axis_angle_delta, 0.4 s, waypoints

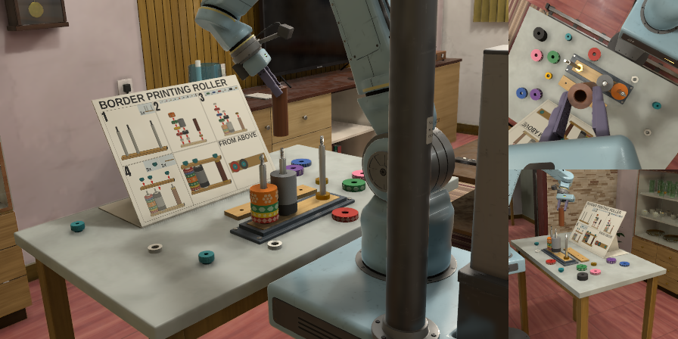R 419 -64 289, -44 -37 -82, -65 76 1, 31. Base. Camera -436 779 489, 71 -64 -30, -68 -73 -5

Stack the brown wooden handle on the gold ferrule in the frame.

position: -2.0 -8.0 0.0; rotation: -0.89 0.15 0.44 0.2; gripper: 2.7
base: 0.0 0.0 0.0
